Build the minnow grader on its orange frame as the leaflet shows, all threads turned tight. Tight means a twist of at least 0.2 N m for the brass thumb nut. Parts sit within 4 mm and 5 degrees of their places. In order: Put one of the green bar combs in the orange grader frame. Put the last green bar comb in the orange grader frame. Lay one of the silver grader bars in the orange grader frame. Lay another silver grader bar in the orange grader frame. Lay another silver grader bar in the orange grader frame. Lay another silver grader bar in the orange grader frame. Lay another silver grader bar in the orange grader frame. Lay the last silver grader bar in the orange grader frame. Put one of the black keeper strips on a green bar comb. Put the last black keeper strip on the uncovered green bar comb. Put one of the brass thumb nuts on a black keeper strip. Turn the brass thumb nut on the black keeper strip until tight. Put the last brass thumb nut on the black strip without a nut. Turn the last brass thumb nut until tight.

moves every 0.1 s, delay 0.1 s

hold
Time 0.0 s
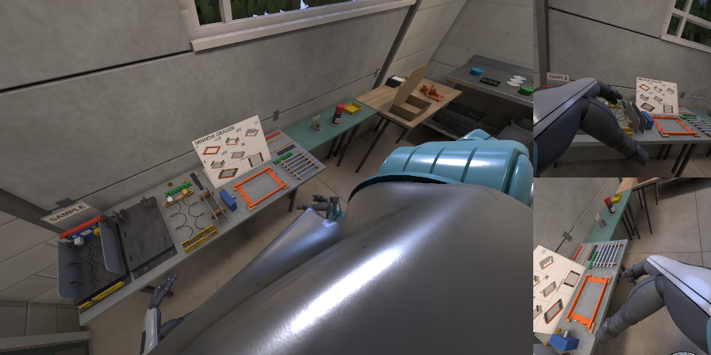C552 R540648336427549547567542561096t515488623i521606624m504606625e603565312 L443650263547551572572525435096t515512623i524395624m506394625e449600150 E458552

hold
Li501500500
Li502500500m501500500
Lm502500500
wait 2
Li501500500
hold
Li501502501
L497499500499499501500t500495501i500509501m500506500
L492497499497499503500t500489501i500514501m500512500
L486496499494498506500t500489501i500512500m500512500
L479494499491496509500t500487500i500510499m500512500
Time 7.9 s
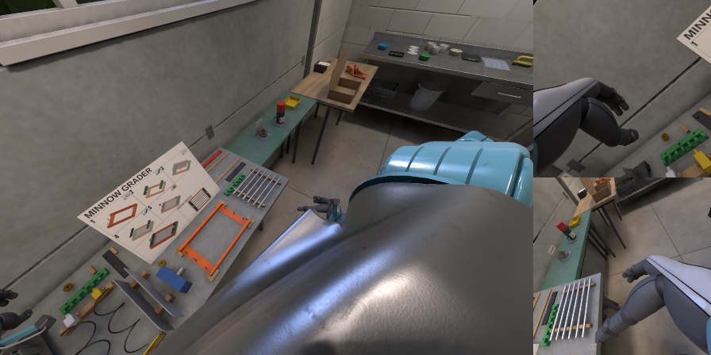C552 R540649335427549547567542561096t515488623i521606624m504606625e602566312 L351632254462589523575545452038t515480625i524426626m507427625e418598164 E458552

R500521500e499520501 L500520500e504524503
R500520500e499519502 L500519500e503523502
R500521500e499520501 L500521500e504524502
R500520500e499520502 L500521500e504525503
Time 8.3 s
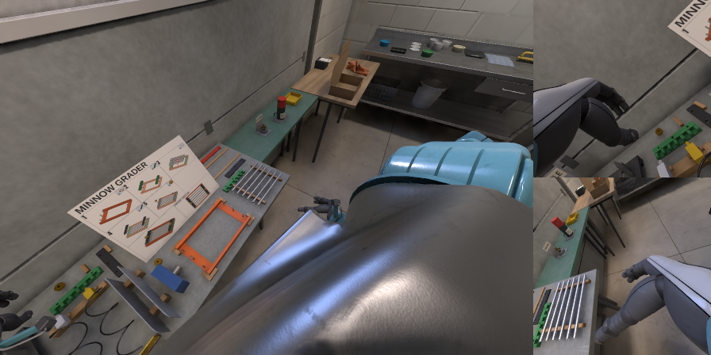C552 R541650334427549547567542561096t515488623i521606624m504606625e602566312 L351632254462589523575545452038t515480625i524426626m507427625e420600165 E458552

R500521500e499521501 L500522500e505526503
R500521500e499521502 L500522500e506526503
R500521500e499521502 L500521500e506526504
R500520500e499519503 L500519500e506526504
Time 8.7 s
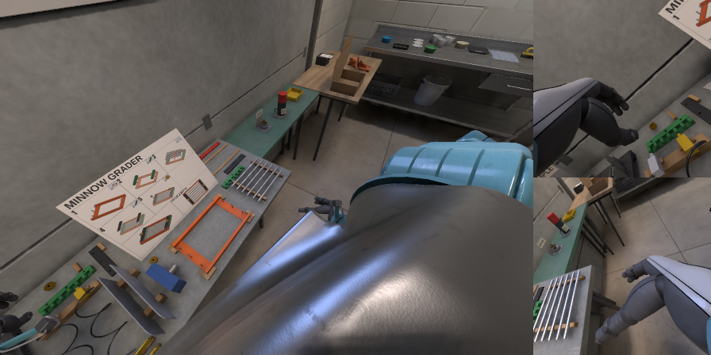C552 R542649334427549547567542561096t515488623i521606624m504606625e602565312 L352632253462589523575545452038t515480625i524426626m507427625e423601165 E458552

R500516500e499517504 L500516500e504525503
R500511500e499512505 L500512500e504521503
R500506500e499507503 L500506500e505513504
Le505505503
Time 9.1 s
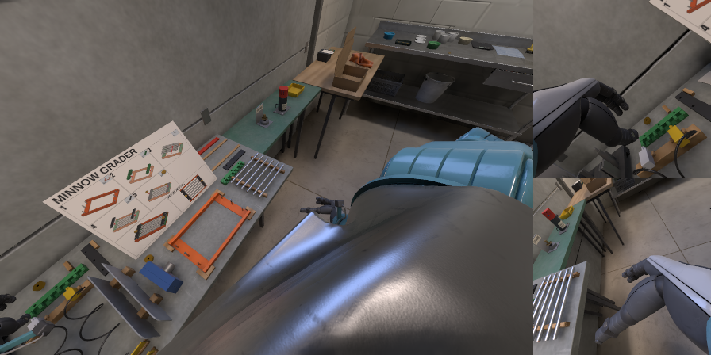C552 R542647333427549547567542561096t515488623i521606624m504606625e603564312 L353630252462589523575545452038t515480625i524426626m507427625e426603166 E458552

hold
hold
hold
hold
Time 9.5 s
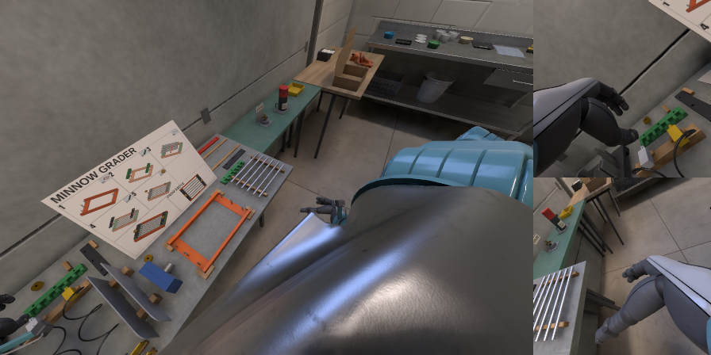C552 R543647333427549547567542561096t515488623i521606624m504606625e603564312 L353630252462589523575545452038t515480625i524426626m507427625e427604167 E458552

E507500
E528500
E560500
E593500
E620500
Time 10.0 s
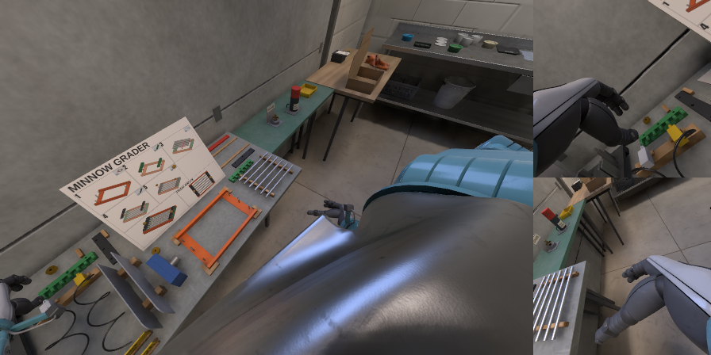C552 R553647328432549555573542554096t515488623i521606624m504606625e611564301 L356630267464589527570545444038t515480625i524426626m507427625e421604174 E464552

E637500
E640500
E630500
E608500
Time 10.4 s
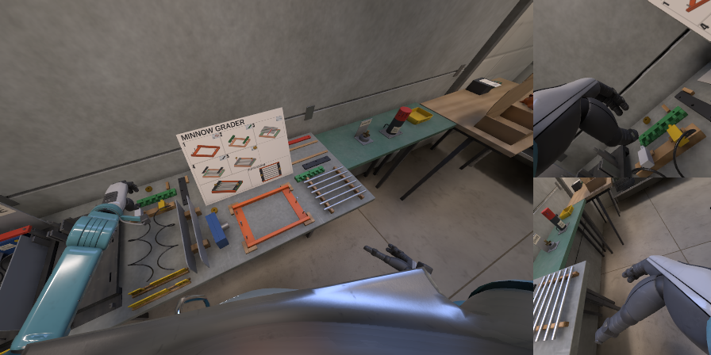C552 R596647286471549582590542507096t515488623i521606624m504606625e631564233 L396630338484589542530545416038t515480625i524426626m507427625e403604224 E495552

E575501
hold
hold
hold
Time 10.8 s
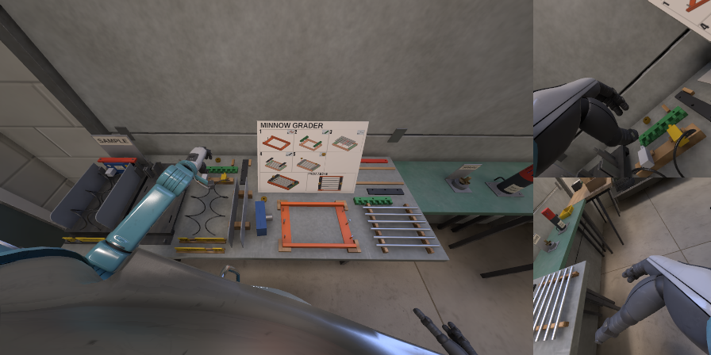C552 R609647246504549587586542473096t515488623i521606624m504606625e622564184 L444630369501589545496545411038t515480625i524426626m507427625e408604262 E517552

hold
hold
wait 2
L501504505497500500500
L502509511494500500500
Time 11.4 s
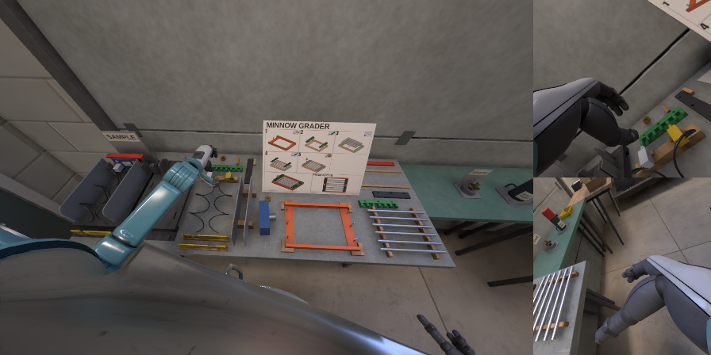C552 R609647244506549587586542471096t515488623i521606624m504606625e621564181 L447630370502589545494545411038t515480625i524426626m507427625e408604263 E518552

L504517518489499500500
L506523524485499500500
L507525528483500501500
L507526529483500501500
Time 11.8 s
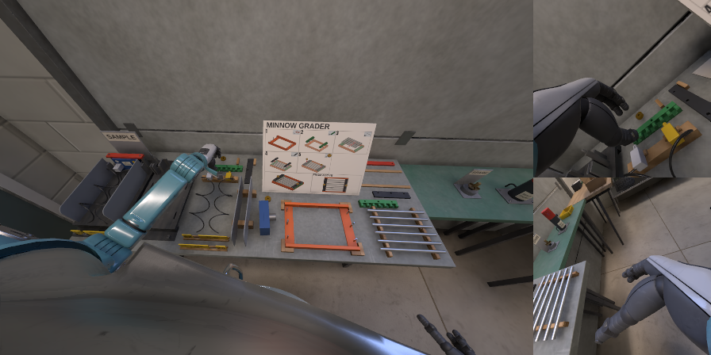C552 R609647244506549587586542471096t515488623i521606624m504606625e621564181 L448637377501595531495531405038t515480625i524426626m507427625e411602275 E518552

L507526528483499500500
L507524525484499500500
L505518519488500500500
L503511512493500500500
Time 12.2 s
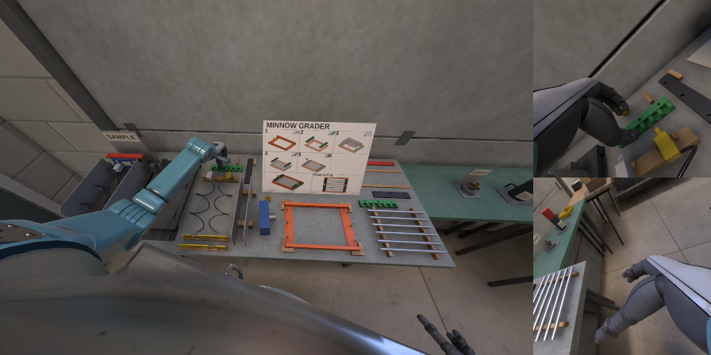C552 R609647244506549587586542471096t515488623i521606624m504606625e621564181 L451648388500600507496507400038t515480625i524426626m507427625e421597293 E518552

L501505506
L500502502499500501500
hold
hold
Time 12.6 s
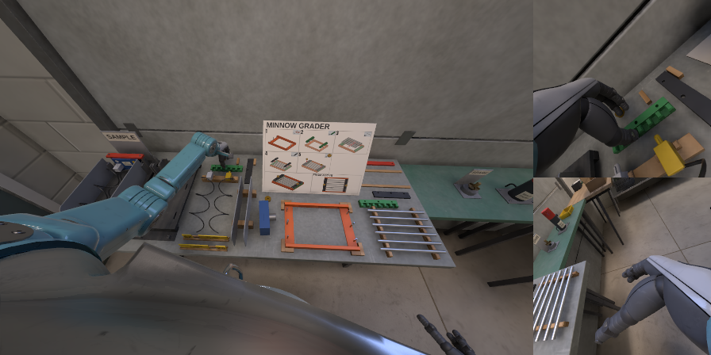C552 R609647244506549587586542471096t515488623i521606624m504606625e621564181 L452651391500600500495500400038t515480625i524426626m507427625e426594299 E518552

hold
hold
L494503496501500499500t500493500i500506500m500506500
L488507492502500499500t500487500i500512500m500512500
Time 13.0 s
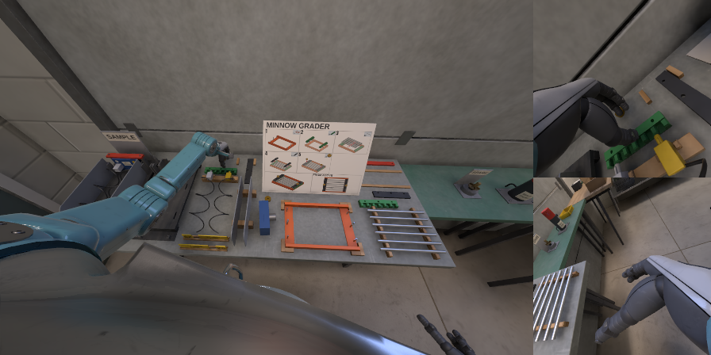C552 R609647244506549587586542471096t515488623i521606624m504606625e621564181 L452651391500600500495500400038t515480625i524426626m507427625e426594299 E518552

L484510489503500500500t500487500i500513500m500513500
L485513490502500500500t500496500i500504500m500503500
L491513494t501489496i499506498m500506497
L497512498t500498500i500503500m500503500
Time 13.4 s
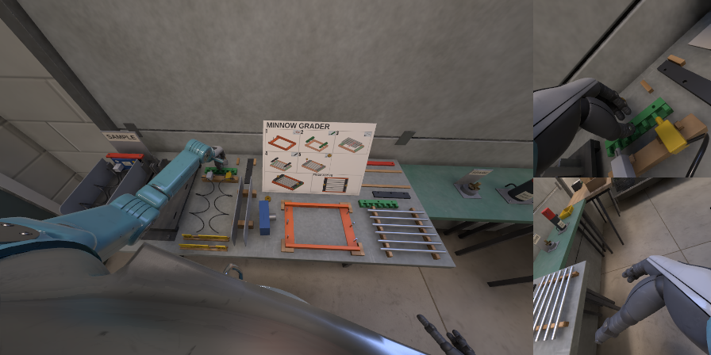C552 R609647244506549587586542471096t515488623i521606624m504606625e621564181 L446655387500600503495503400015t515468625i524438626m507438626e421597294 E518552

L500509501t500492498i500505499m500505499
L501505503t502482493i499510497m499509497
L500502505t499503500i500501500m500501500
L500501506t500499500i500501500m500501500
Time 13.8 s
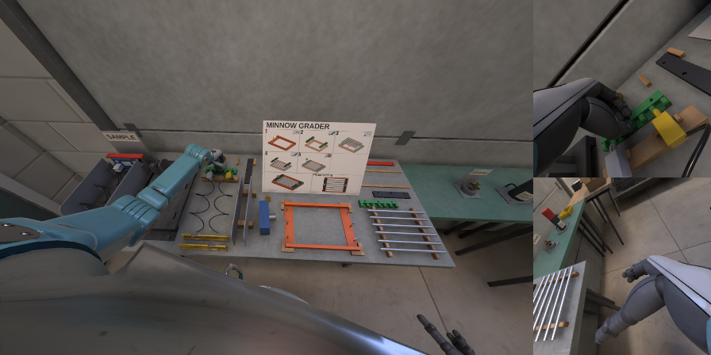C552 R609647244506549587586542471096t515488623i521606624m504606625e621564181 L446658387500600503496503400002t516460623i523443624m506443624e422597294 E518552

L500500506
L501498505t500498500m500501500
L500494503t500496499i500501500m500502499
L500490501t499505502i500498501m500498501
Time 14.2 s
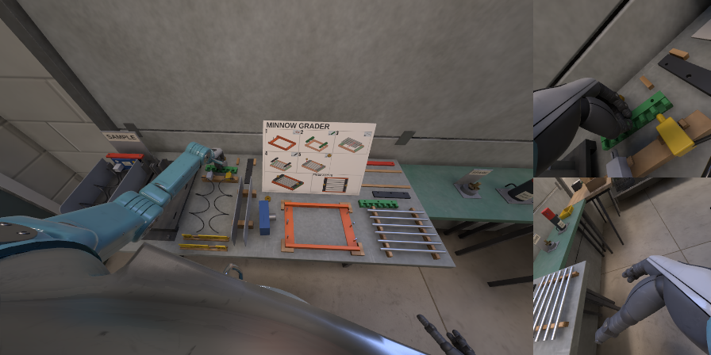C552 R609647244506549587586542471096t515488623i521606624m504606625e621564181 L446658389500600503495503400000t516460623i523445624m506444624e423596296 E518552

L499492500501500500500
hold
L500500500
hold
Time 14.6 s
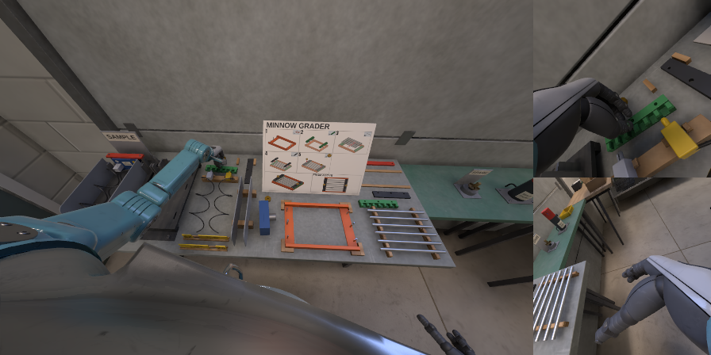C552 R609647244506549587586542471096t515488623i521606624m504606625e621564181 L446655390500600504495504400006t515464624i523443625m506442625e422596295 E518552

Lt501503500i500497500m500497500
Lt501508500i500491500m500492500
Lt500513500i500486500m500487500
Lt500514500i500486500m500487500
hold
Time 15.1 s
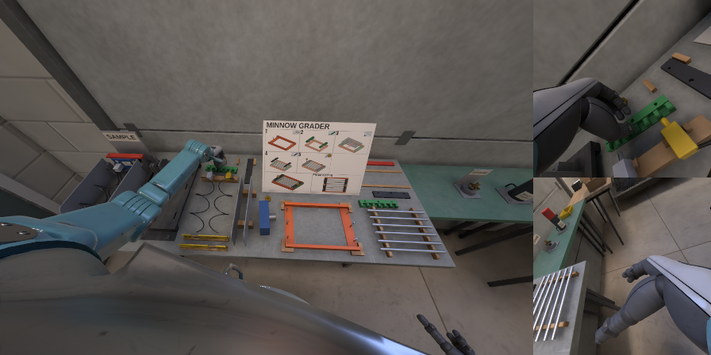C552 R609647244506549587586542471096t515488623i521606624m504606625e621564181 L446655390500600504495504400020t515471625i523435625m506435625e422596295 E518552

Lt500505500
hold
hold
hold
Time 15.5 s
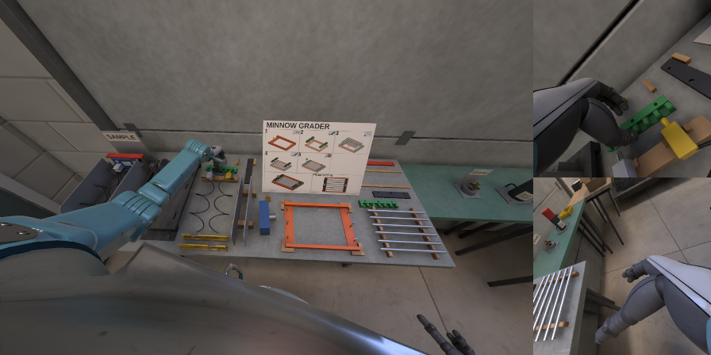C552 R609647244506549587586542471096t515488623i521606624m504606625e621564181 L446655390500600504495504400039t515480625i523426625m506427625e422596295 E518552

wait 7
L500500500500501500500
L500502500498503500500
L500505501497505500500
L501511501497505500500
L501516500498503500500
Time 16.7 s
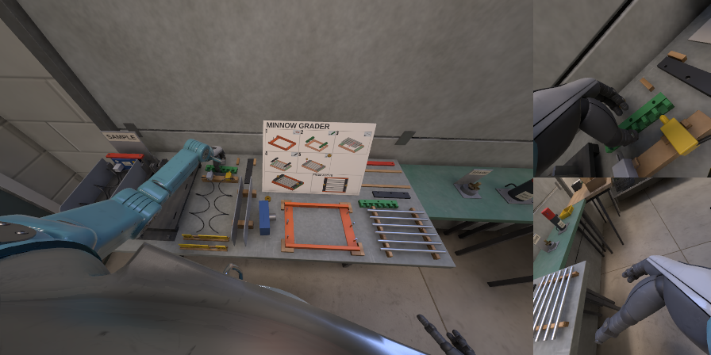C552 R609647244506549587586542471096t515488623i521606624m504606625e621564181 L446657390500600501490501400039t515480625i523426625m506427625e422595297 E518552

L501516499
L500512500
L500506500
hold
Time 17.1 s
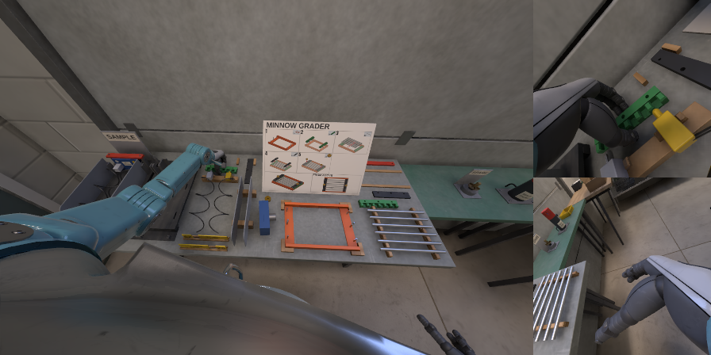C552 R609647244506549587586542471096t515488623i521606624m504606625e621564181 L446662390501600500489500401040t515481625i523426625m506427625e425594299 E518552

hold
L500502500t500495500i500502500m500502500
L500501500t500493500i500504500m500504500
hold
Lt500494499i500504500m500504500
Lt500494499i500504500m500504500
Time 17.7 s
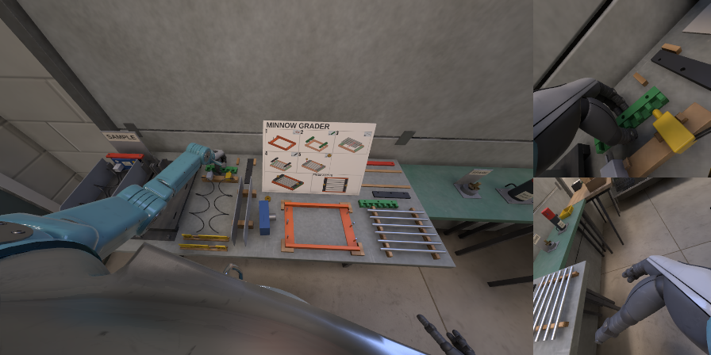C552 R609647244506549587586542471096t515488623i521606624m504606625e621564181 L446662390501600499489499401033t515477625i523429625m506430625e425594299 E518552

Li500504500m500504500
Lt500501500i500504500m500501500
Lt501498500i500501500m500501500
Lt501490498i500503499m500504499
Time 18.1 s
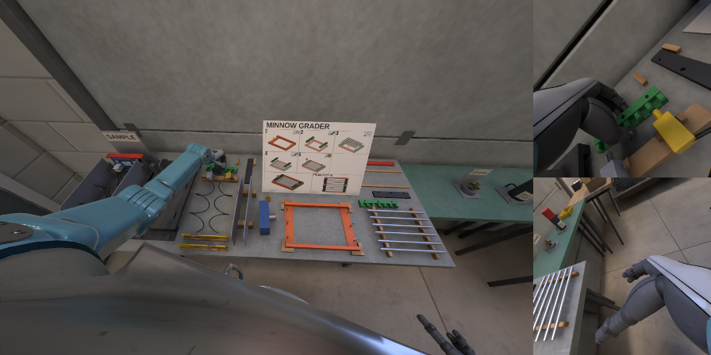C552 R609647244506549587586542471096t515488623i521606624m504606625e621564181 L446662390501600500489500401028t515475624i523433625m506432625e425594299 E518552

Lt502483495i499506498m500507497
L500499499t502481495i499507498m500508497
L500492500t502482495i499508498m499509497
L500481501i499509498
L500467501501501500500
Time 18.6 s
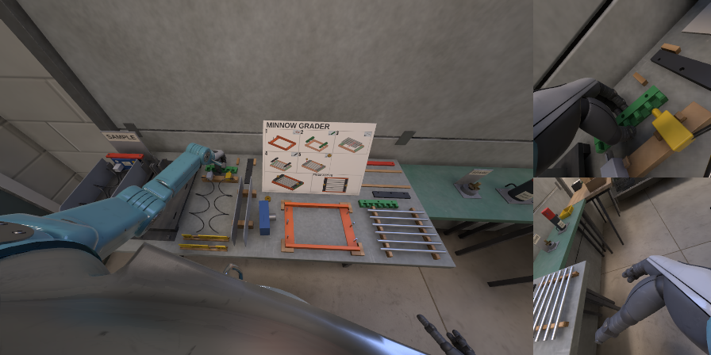C552 R609647244506549587586542471096t515488623i521606624m504606625e621564181 L446661389500600499489500401025t515473624i523433625m507433625e424594298 E518552

L500457499501502500500
L502455491504506500500
L504459482507510500500
L506472473509513500500
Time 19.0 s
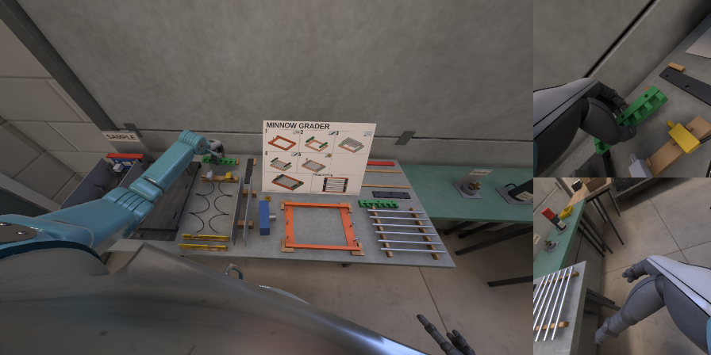C552 R609647244506549587586542471096t515488623i521606624m504606625e621564181 L446645388500600503485503401025t515473624i523433625m506433625e417593295 E518552

L508485468510515500500
L509492466510516500500
L509490465510516501500
L509487465510517502500
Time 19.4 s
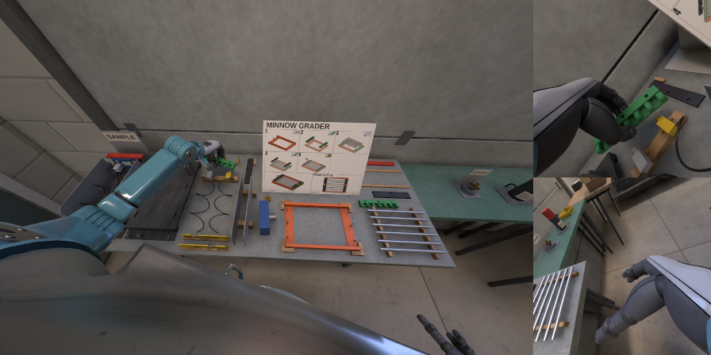C552 R609647244506549587586542471096t515488623i521606624m504606625e621564181 L449636376502599517465516408025t515473624i523433625m506433625e404594283 E518552

L509485465509517502500
L509482465509517503500
L509480464508517504500t500483495m500508497
L509479466508516504500
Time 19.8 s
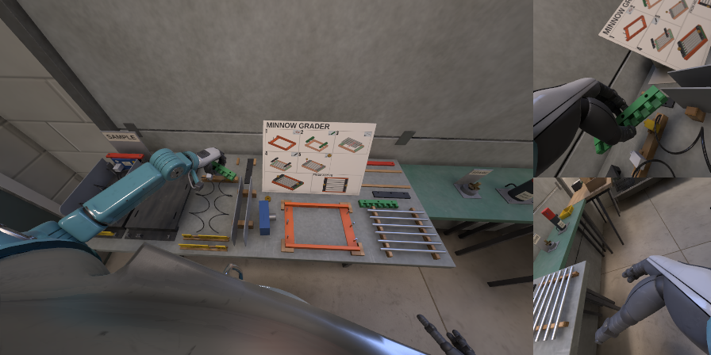C552 R609647244506549587586542471096t515488623i521606624m504606625e621564181 L453629362504595530443527423025t515473624i523433625m506433625e392589273 E518552

L509480469507514504500
L506484477505511503500
L504489484503508502500
L502495492
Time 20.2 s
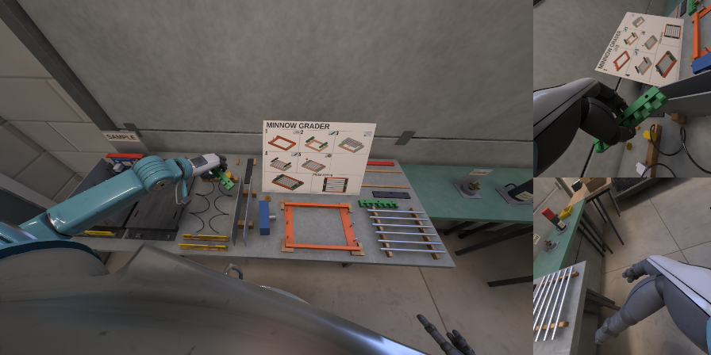C552 R609647244506549587586542471096t515488623i521606624m504606625e621564181 L457621349506592539427531439025t514473624i523433625m506433625e383580267 E518552

hold
L500500501500500500500
hold
hold
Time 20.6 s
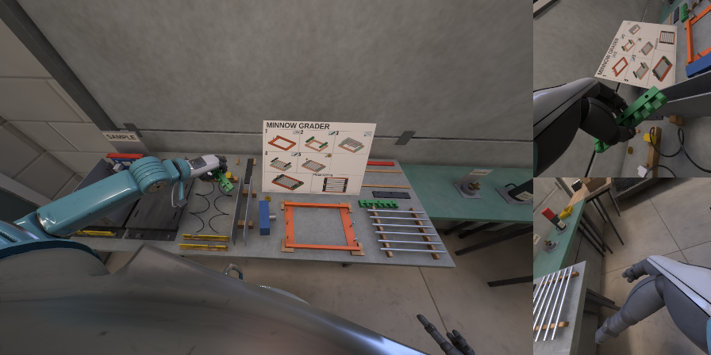C552 R609647244506549587586542471096t515488623i521606624m504606625e621564181 L457620347506591540424531442025t514473624i523433625m506433625e382578267 E518552

hold
B500498500
B500492500
B500483500
L502499499 B501474501
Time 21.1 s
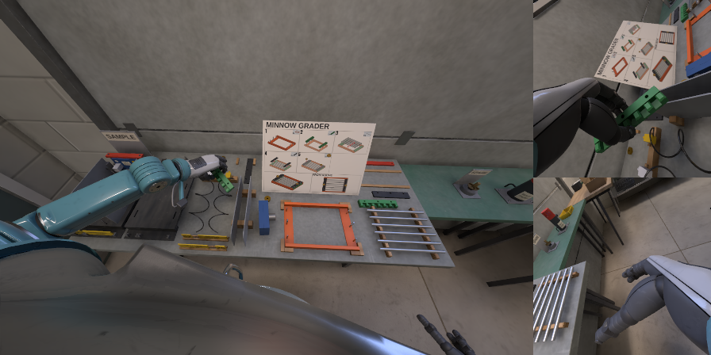C552 R610647244506549587586542471096t515488623i521606624m504606625e622564181 L458620347506591540425531442025t514473624i523433625m506433625e382578267 E519552

B501465501
B501458501
B501451501
B502445501
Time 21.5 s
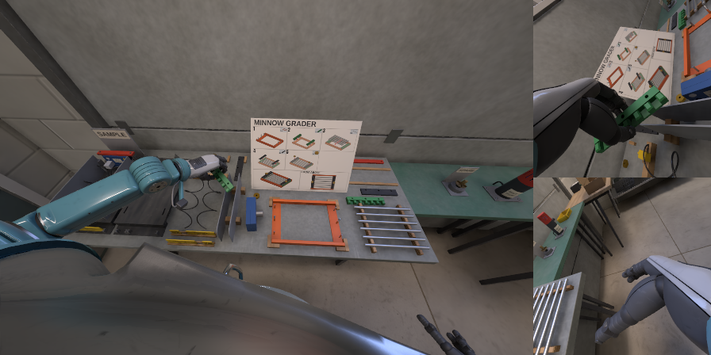C552 R610647244506549587586542471096t515488623i521606624m504606625e621564181 L457620347506591540424531442025t514473624i523433625m506433625e382578267 E519552

B502440501
B502436501
B502433501
B502432501
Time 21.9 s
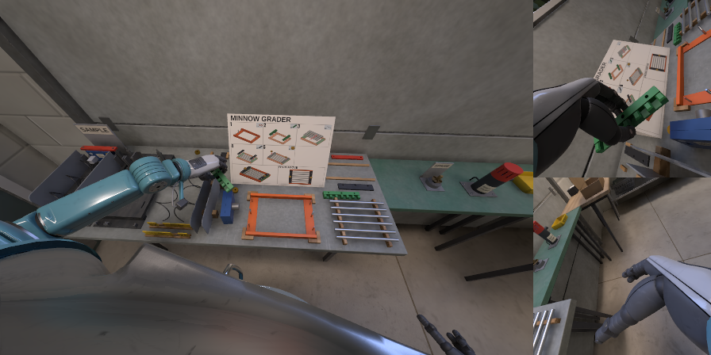C552 R609647244506549587586542471096t515488623i521606624m504606625e621564181 L457620347506591540424531442025t514473624i523433625m506433625e382578267 E518552

B501432501
B501432501
B502434501
B502437502
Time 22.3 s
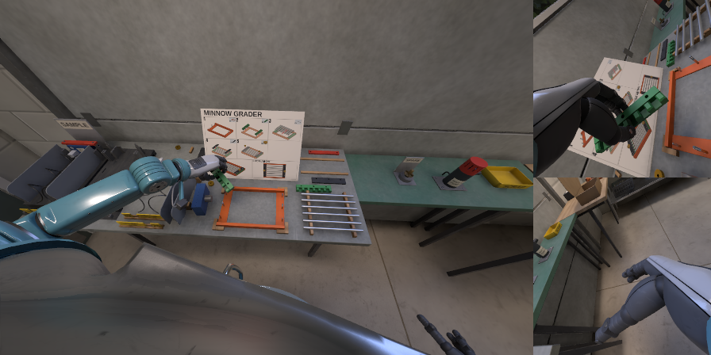C552 R609647244506549587586542471096t515488623i521606624m504606625e621564181 L457620347506591540424531442025t514473624i523433625m506433625e382578267 E518552

B502441502
B502447501
B501453500
B501460500
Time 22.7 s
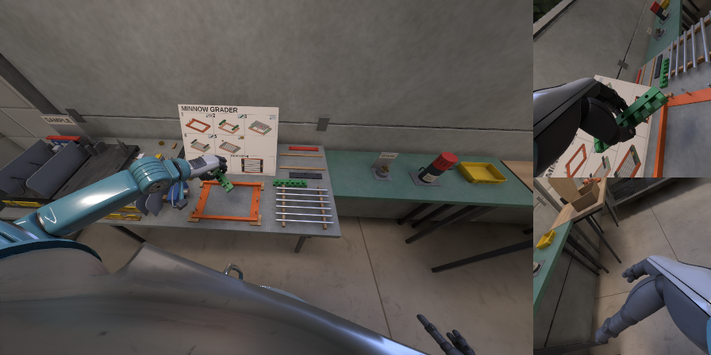C552 R609648244505549587586542471096t515488623i521606624m504606625e621564181 L457620347506591540424531442025t514473624i523433625m506433625e381579267 E518552

B501468501
B501477501
B500485500
hold
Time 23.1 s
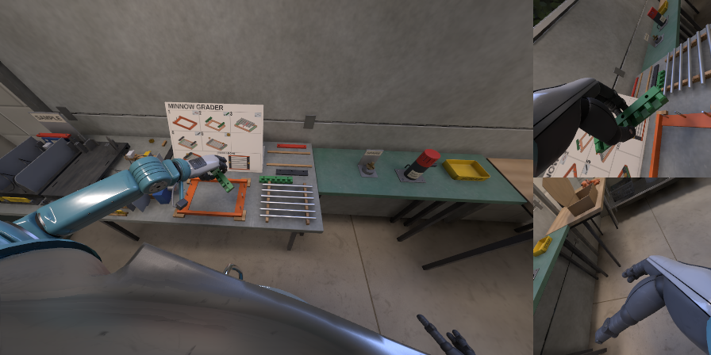C552 R609648244505549587586542471096t515488623i521606624m504606625e620564181 L457620347506591540424530442025t514473624i523433625m506433625e381579267 E518552

hold
hold
hold
hold
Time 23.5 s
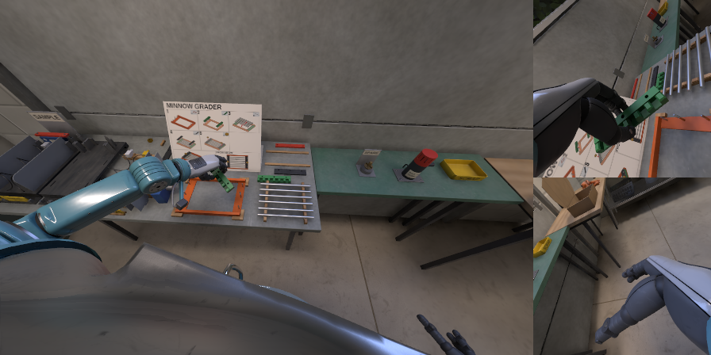C552 R610647244506549587586542471096t515488623i521606624m504606625e621564181 L458620347506591540425531442025t514473624i523433625m506433625e382579267 E518552

hold
hold
Lt502483496m500509497
hold
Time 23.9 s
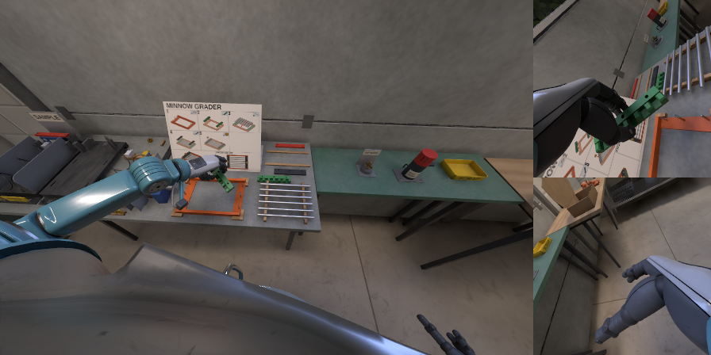C552 R609647244506549587586542471096t515488623i521606624m504606625e621564181 L457620347506591540424531442025t514473624i523433625m506433625e382579267 E518552

hold
L502503500499502501500
L504507501497505503500
L506511502495509504500
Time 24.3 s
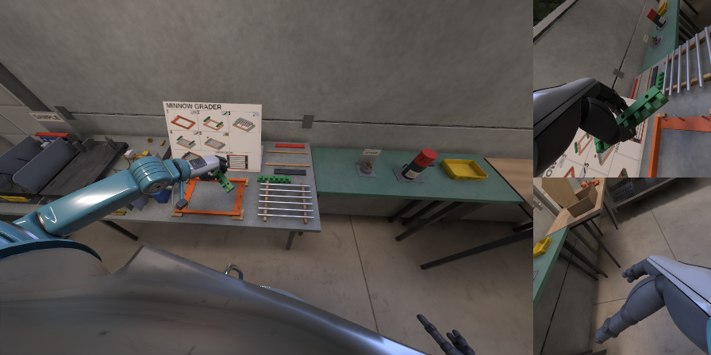C552 R609647244506549587586542471096t515488623i521606624m504606625e621564181 L458620347506592540424530443025t515473624i523433625m507433625e382578268 E518552

L508515503494512505500
L508518504493513506500
L508519504492514506500
L509520503492515506500
